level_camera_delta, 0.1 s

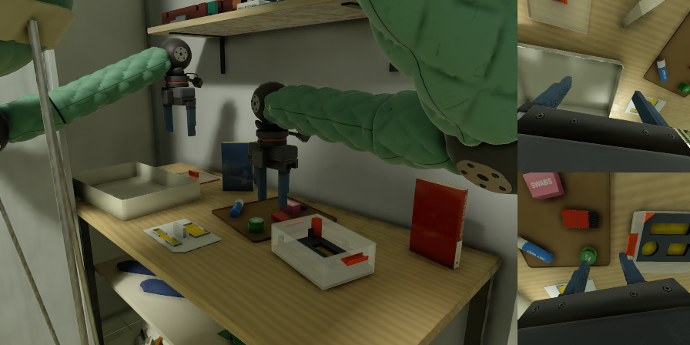R 28 265 800, 0 100 -1, 68 -1 -74, 54. L -230 152 1089, 0 100 0, 68 0 -74, 110. Camera 1097, 0 25 97, 100 1 0

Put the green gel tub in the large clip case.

R474517516500500500500 L500500500500500500500
